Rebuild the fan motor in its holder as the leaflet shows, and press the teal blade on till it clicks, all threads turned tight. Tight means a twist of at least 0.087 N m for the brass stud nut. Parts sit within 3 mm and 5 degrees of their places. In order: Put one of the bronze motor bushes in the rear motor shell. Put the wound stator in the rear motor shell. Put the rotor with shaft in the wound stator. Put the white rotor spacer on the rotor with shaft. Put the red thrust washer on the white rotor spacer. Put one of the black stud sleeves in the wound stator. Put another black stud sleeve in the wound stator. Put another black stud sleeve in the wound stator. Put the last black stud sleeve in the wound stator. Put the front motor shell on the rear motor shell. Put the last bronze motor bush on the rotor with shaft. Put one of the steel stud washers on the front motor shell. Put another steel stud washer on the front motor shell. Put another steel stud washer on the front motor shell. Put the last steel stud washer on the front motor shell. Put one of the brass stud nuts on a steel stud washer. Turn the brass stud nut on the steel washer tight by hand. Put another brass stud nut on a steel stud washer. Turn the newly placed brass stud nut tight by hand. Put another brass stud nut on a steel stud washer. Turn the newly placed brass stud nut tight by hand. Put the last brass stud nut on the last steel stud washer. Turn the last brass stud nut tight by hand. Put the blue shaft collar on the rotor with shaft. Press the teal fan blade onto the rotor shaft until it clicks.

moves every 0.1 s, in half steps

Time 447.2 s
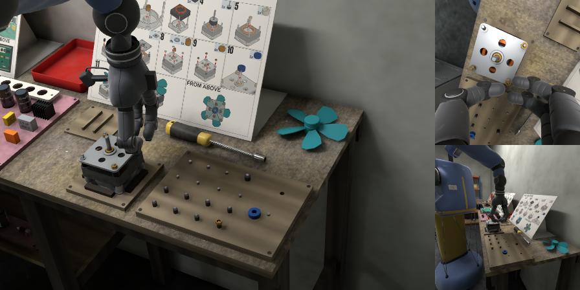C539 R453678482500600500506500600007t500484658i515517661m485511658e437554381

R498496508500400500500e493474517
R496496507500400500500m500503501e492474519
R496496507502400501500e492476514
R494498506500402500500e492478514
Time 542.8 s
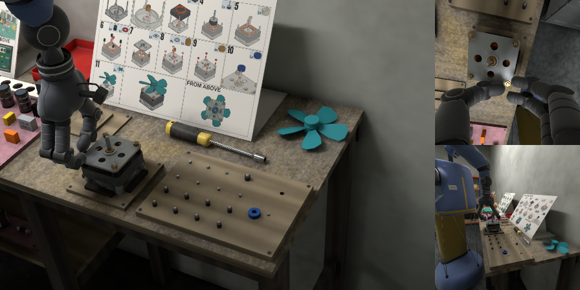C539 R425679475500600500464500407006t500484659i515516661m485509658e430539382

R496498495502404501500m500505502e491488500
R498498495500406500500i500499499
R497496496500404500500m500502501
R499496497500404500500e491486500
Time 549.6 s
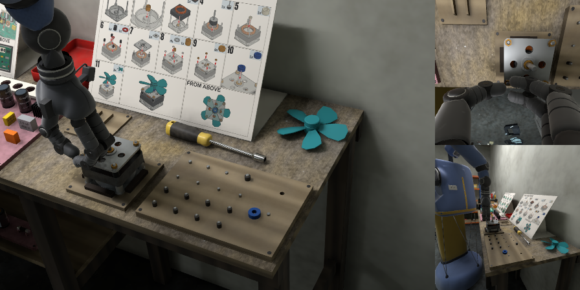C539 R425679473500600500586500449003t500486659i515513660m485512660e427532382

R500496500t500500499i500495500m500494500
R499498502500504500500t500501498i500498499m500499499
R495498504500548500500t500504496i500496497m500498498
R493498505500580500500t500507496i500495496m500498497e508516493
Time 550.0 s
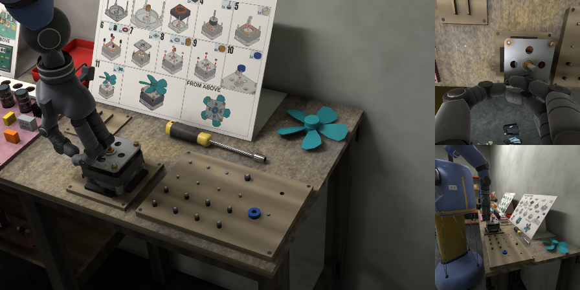C539 R425679473500600500582500443001t500487659i515512661m485508659e427532382

R494498506500594500500t500507496m500497498e508516493
R494498506498596499500i500493496e510518494
R496498507498596499500t500507496i500492496m500498499e510520494
R498498508498594499500e511518492
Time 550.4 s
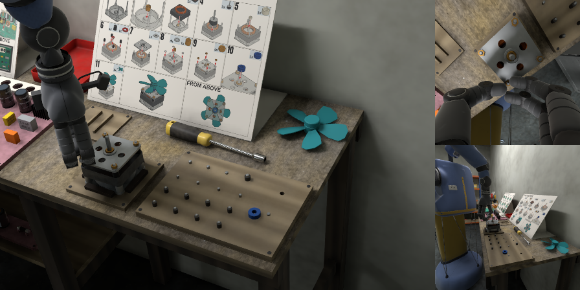C539 R424679474500600500525500403000t500487659i515513661m485505657e428535382

R498498508498594499500e512520495
R499498506498594499500m500499500e510520494
R501498507501596498500
R501498507501594498500e509520491
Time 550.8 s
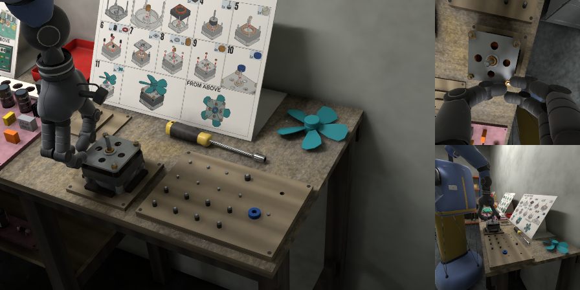C539 R425679475500600500456500410000t500488659i515513661m485504657e430539381

R502498505500586500500
R502498505498572499500t500506497i500493496
Rt500502499i500498499
R497498501500496500500t500499500i500501500m500501500
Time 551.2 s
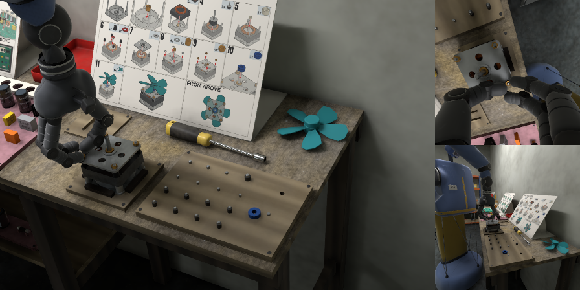C539 R425679476500600500425500434000t500488659i515513661m485504657e432542381

R496498500500454500500t500497500i500502500m500503500e495492497
R495498497500420500500t500496500i500504500m500504500
R495496497500406500500i500503500m500507501e493484501
R496496495500406500500i500501499m500507502
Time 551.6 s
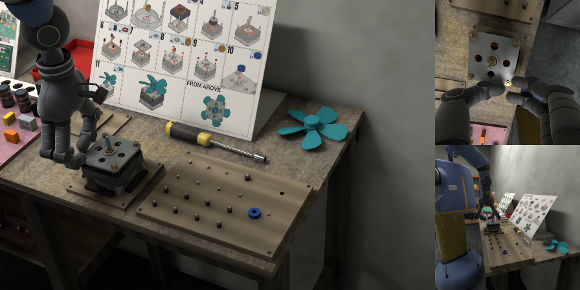C539 R425679475500600500464500407005t500484659i515516661m485508657e430539381

R496498495500406500500m500506502e492486498
R497500496501404503500m500504502
R500498496501404503500e492486498
R500496496500404500500
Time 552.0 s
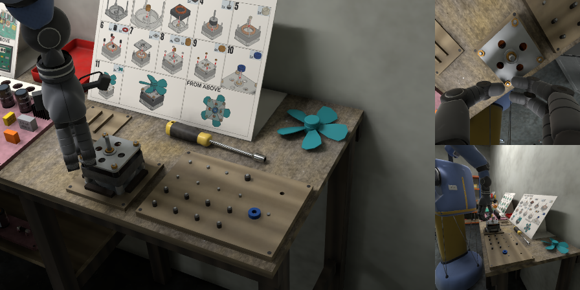C539 R425679474500600500542500409008t500484659i515515660m485514660e429536382

R500496496501404498500
R500498496500406500500t500505500i500496500m500496500e492488498
R502498496500414500500i500495500m500495500
R503498499500428500500t500505500i500495500m500495500
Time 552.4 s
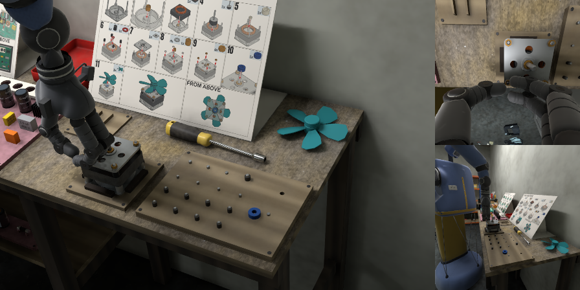C539 R425679473500600500590500455002t500487659i515512661m485511660e427532383

Rt500500499i500495500m500495500e498496499
R499498502500504500500t500502498i500498498m500500499
R496498503500548500500t500505496i500497497m500499498
R493498505500580500500t500506496i500497497m500499498e509518491
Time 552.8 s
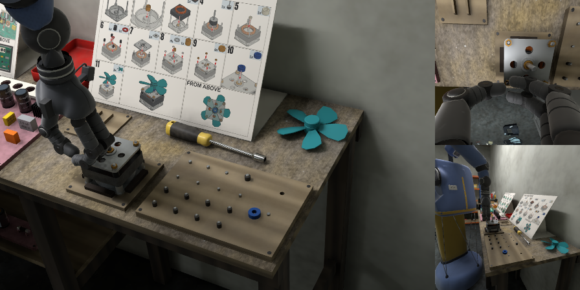C539 R425679473500600500582500443001t500486659i515512660m485509659e427532382

R494498506500594500500t500505497e508516493
R496496507498596499500t500505497e510518494
R496496507498594499500t500506497i500495498e510520494
R498498508500594500500t500506496i500494497m500498499e509520491
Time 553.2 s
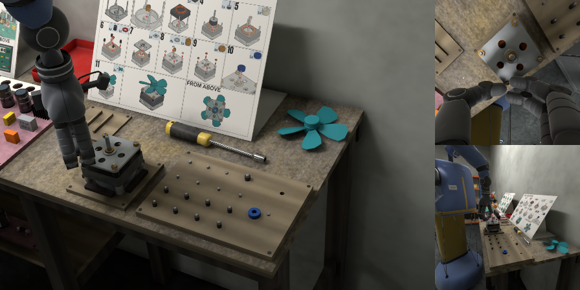C539 R424679474500600500525500403000t500487659i515512660m485508658e429535382

R498498508500596500500t500507496e510520494
R498498508498596499500e511520497
R501498507498594499500t500508496i500492497m500498500e509520496
R501498507498594499500i500492496
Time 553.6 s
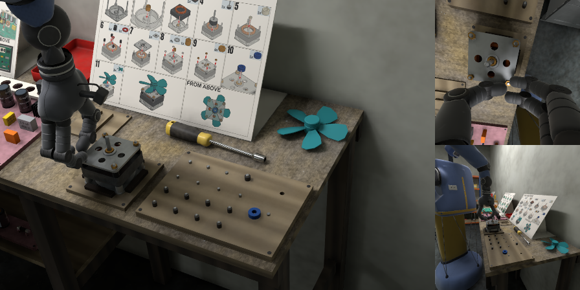C539 R425679475500600500456500410000t500488659i515513661m485505657e430539381

R501498507499586497500
R502498505501572498500t500505497i500494497e507516495
R498498504500536500500t500502499i500498499
R497498501500496500500t500499500i500501500m500501500
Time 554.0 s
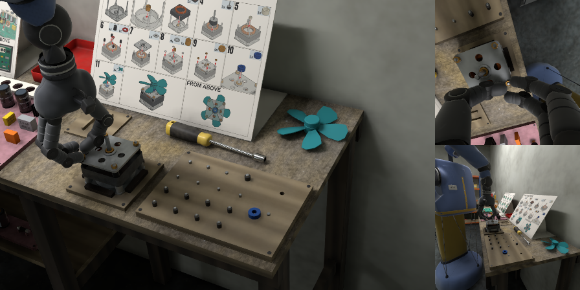C539 R425679476500600500424500435000t500488659i515513661m485505657e432541381

R496498500500452500500t500497500i500502500m500503500
R495498497500420500500t500496500i500504500m500505500e494490499
R495498497500406500500t500496500i500502500m500507501
R496498495500404500500m500507502e491484500
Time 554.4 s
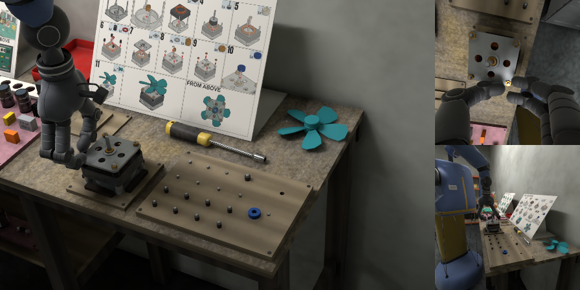C539 R424679475500600500473500404007t500484659i515516661m485510658e431539381

R496498495500406500500i500499499
R497496496500404500500t500500499e492486498
R500498496502404501500m500502501
R500498496501406503500e492486498
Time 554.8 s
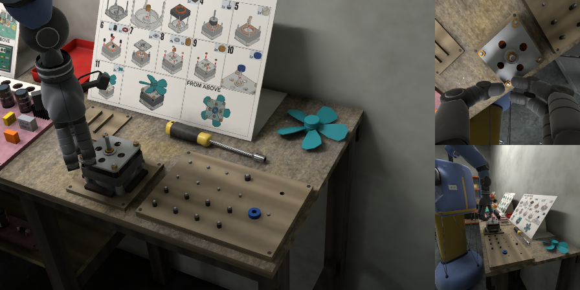C539 R425679474500600500543500410008t500484658i515515660m485514659e429536381

R500498496500406500500
R502496496500406500500t500504500i500496500m500496500
R502498496500414500500t500505500i500495500e493488501
R503498499500428500500i500495500m500495500
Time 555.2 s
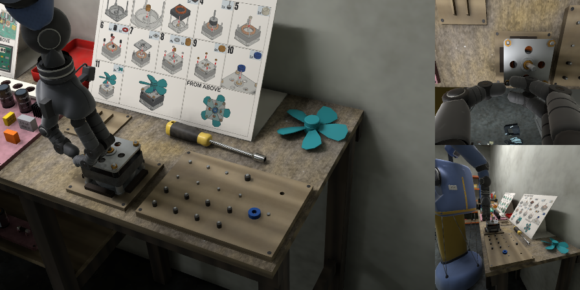C539 R425679473500600500589500455003t500486659i515512660m485511660e427532382

R500498500t500499500i500495500m500495500
R497498501500504500500t500500499i500499499m500501500
R496498503500548500500t500503498i500497498m500499499
R494498503500580500500t500506496i500495496m500498498e507516490
